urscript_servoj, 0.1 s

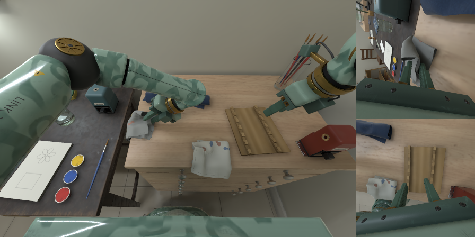R joints 120 75 -101 135 119 -96 69, 415 -284 980, 24 10 -97, 34 -94 -1, 40. L joints 103 -3 -121 81 143 -138 135, 468 113 854, 0 75 -66, 0 -66 -75, 19. Torso joints 258. Base. Head 0 55. Camera 173 0 1281, 57 0 -82, 0 -100 0
servoj([2.1007, 1.3112, -1.7595, 2.3477, 2.0770, -1.6789, 1.2090]) # right
rq_move(161) # right
servoj([1.8020, -0.0464, -2.1033, 1.4152, 2.5015, -2.4159, 2.3514]) # left
rq_move(210) # left
set_torso([0.258])
set_base([0.000, 0.000, 0.0000])
set_head([0.0007, 0.9581])

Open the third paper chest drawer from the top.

servoj([1.8055, -0.0679, -2.1049, 1.3956, 2.5144, -2.4160, 2.3489]) # left
set_base([0.000, 0.000, -0.0002])
